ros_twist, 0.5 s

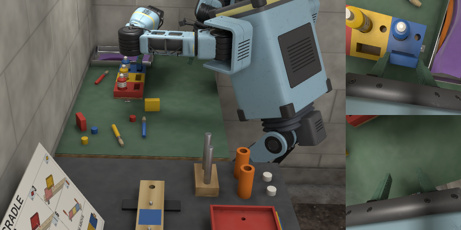R 293 143 141, 21 15 -97, 57 -82 0, 54. L 533 216 90, 21 20 -96, 68 -73 0, 57. Base. Camera -846 1510 898, 58 -64 -50, -73 -68 3

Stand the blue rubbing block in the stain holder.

right_twist: {linear: {x: 0.000, y: 0.000, z: 0.000}, angular: {x: 0.00, y: 0.00, z: 0.00}}
right_gripper: {position: 0.054}
left_twist: {linear: {x: 0.000, y: 0.000, z: -0.017}, angular: {x: 0.00, y: 0.00, z: 0.01}}
left_gripper: {position: 0.051}
cmd_vel: {linear: {x: 0.000, y: 0.000}, angular: {z: 0.000}}
